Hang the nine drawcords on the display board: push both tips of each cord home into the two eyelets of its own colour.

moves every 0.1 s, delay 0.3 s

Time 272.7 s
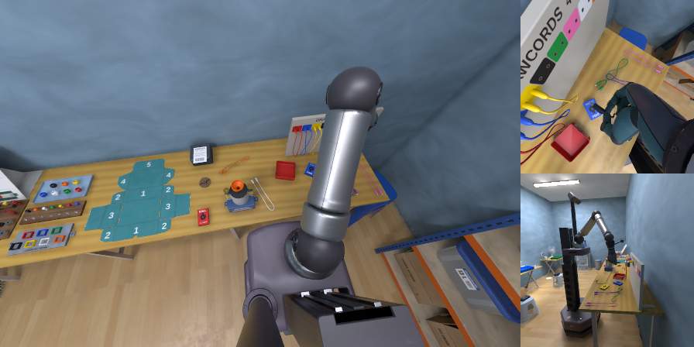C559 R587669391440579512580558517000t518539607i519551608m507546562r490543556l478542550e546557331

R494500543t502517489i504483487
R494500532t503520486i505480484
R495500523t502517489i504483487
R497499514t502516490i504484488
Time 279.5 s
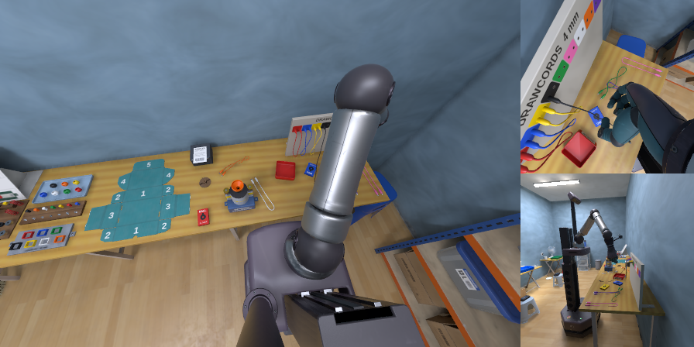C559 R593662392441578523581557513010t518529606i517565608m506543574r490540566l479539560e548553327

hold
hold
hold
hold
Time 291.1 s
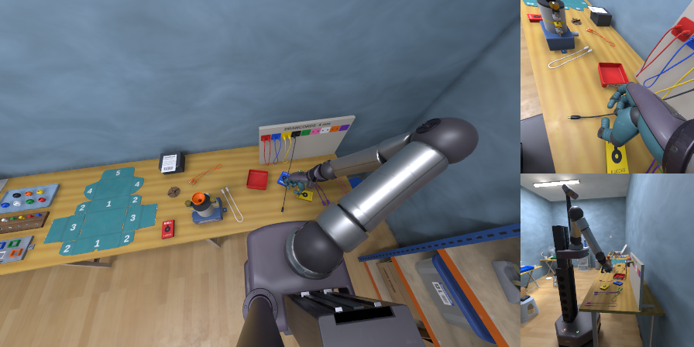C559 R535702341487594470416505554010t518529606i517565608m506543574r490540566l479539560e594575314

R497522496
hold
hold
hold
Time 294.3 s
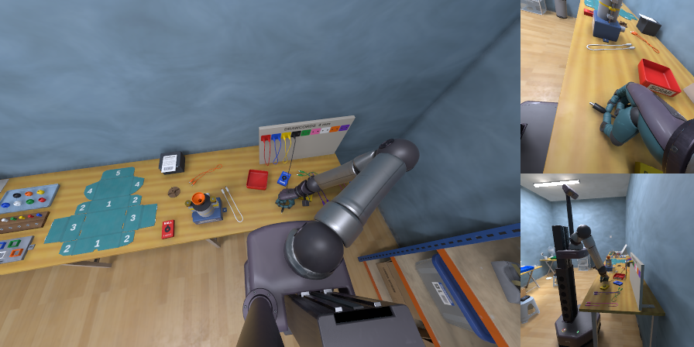C559 R529728332491595469404500528000t518539605i520552606m506543567r490540560l479540554e596602325

R500489500t504527480i506476480m500501498r500501498l500501499
R501479500500501500500t504528479i506476479m500501498l500501499
R501470501499504498500t504524482i505478482m500501498l500501498
R503466502498513493500t504521485i505480485m500501497r499501498
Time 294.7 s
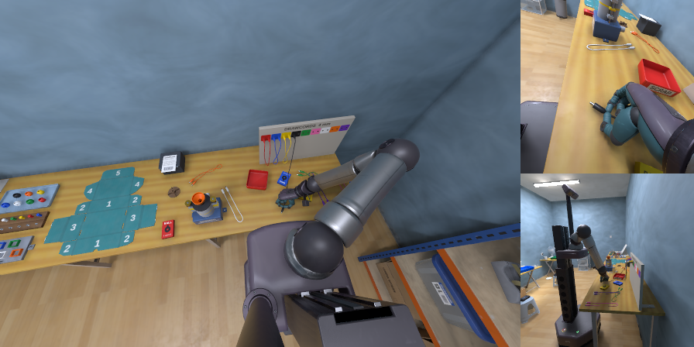C559 R529727332491595469404500528000t518540605i519552606m506544564r490541558l478541552e596601325

R504464504496522488500t503517488i504483488l500501498
R505465505493529483500t502514492i503486492m500501498
R506466506491533482500t502515490i503485490m500501500r500502499
R507467508490536484500t503519487i504482487m500500501
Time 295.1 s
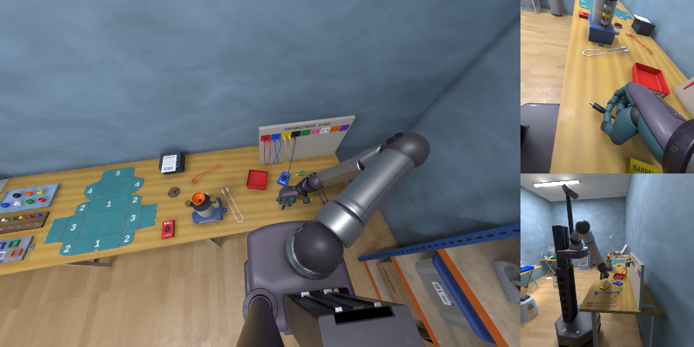C559 R530717333493595468408506538000t518540606i519552607m506545561r490542555l478542550e595589322

R509466510491538487500t503522484i505480484r500501500l500500501
R511466512491539489500t504524481i505478481r500500501
R513466513491539491500t504527478i506476478m500500501
R513468515490539492500t504523482i505478482
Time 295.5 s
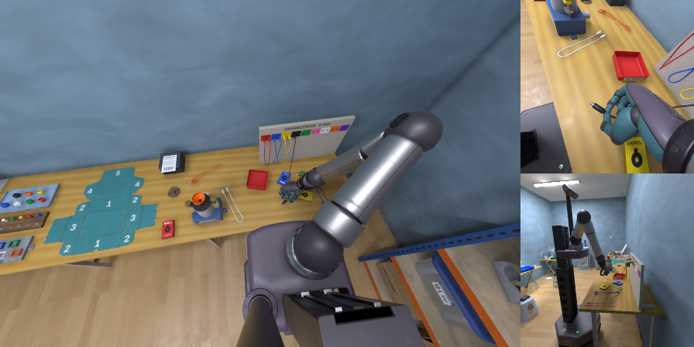C559 R532707335496592460430526567000t518540606i519552607m506545562r490543555l478542550e585572322

R515469517490540493500t503520486i504481486m500501499r500501498l500500499e444456495
R516470519490540495500t502516490i503485490e438461497
R517471520490540496500t502515491i503486491m500500499r500500499e437467498
R517473522490540497500r500500501l501500501
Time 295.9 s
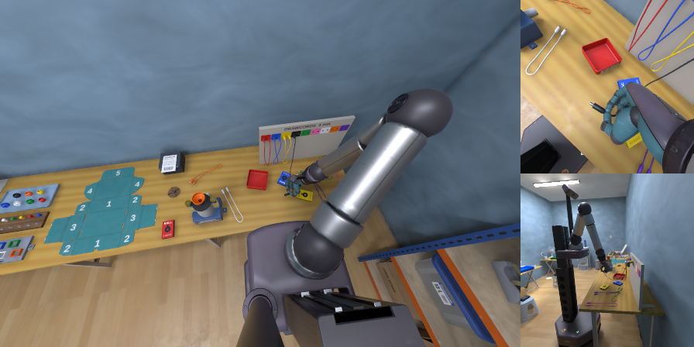C559 R536696340486588454467539586000t518540606i519552607m506545562r490543555l477542550e572557319

R518474522490540498500i503485490m500499501
R519475523490540500500
R520474523491540501500
R520474524491541502500
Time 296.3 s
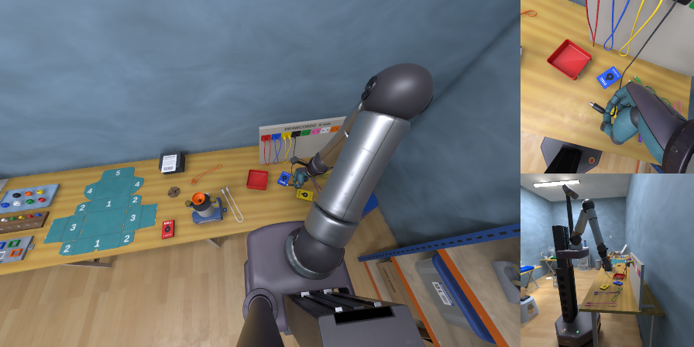C559 R541687346469583454507550586000t518539607i519552608m506545561r490544555l478542550e553547319

R519475524491541503500
R518475525493541503500
R518476524495541502500
R517477525498541499500
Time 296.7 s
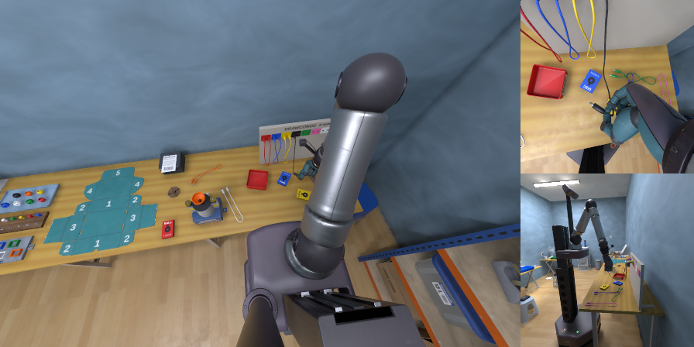C559 R546679354449579465542558570000t518539607i519552608m506545562r490544556l478542551e541544318

R515478526500541496500
R510483528501538495500
R504489528501534495500
R500494523500527497500
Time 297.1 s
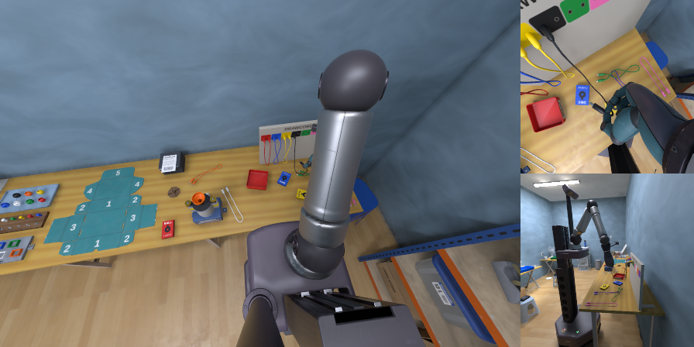C559 R552671365438578491570560539000t518539607i519552608m506545562r490544556l478542551e533543317

R499498517500519499500
R499499510500512500500
R500499506500507501500
hold
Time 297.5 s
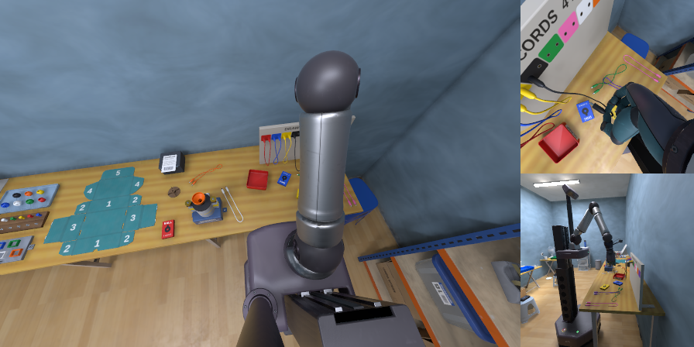C559 R552669372441580507580557519000t518539607i519552608m506545562r490544556l478542551e524544318

hold
R500500499
R500500499
hold
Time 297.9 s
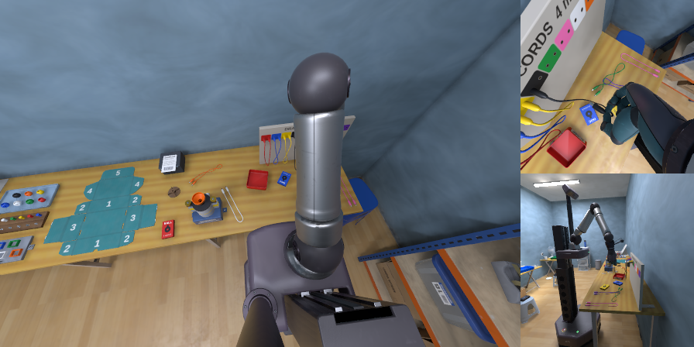C559 R552669374440580511580558514000t518539607i519552608m506545562r490544556l478542551e523545318

hold
hold
hold
R501500499
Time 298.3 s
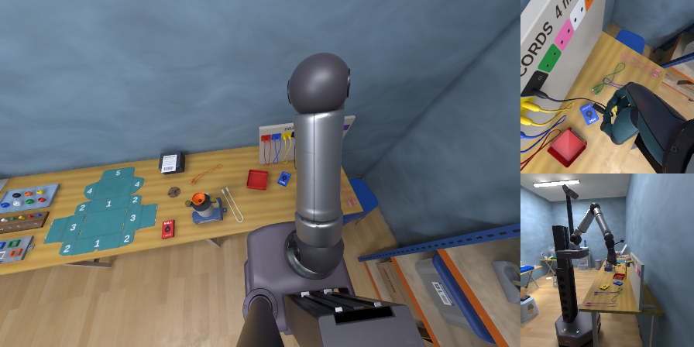C559 R552669374440580511580558514000t518539607i519552608m506545562r490544556l478542551e523545319

hold
hold
hold
R501499499
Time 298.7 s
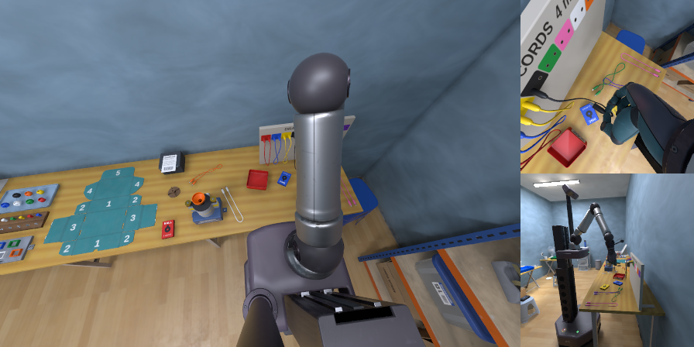C559 R552669374440580511580558514000t518539607i519552608m506545562r490544556l478542551e523545319

hold
hold
hold
hold
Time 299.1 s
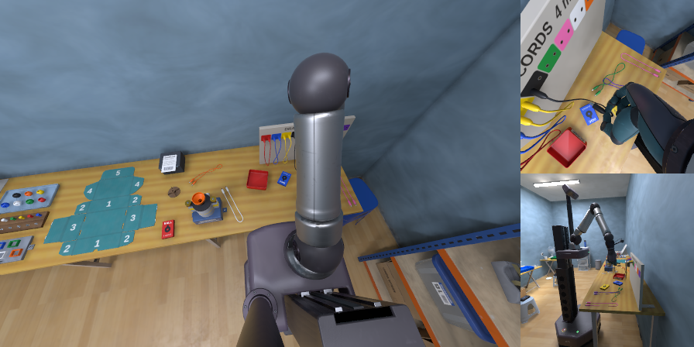C559 R552669374440580511580558514000t518539607i519552608m506545562r490544556l478542551e523545319

hold
hold
R499501512504498500500
R497502526507496501500
R496502541511493502500e513510514
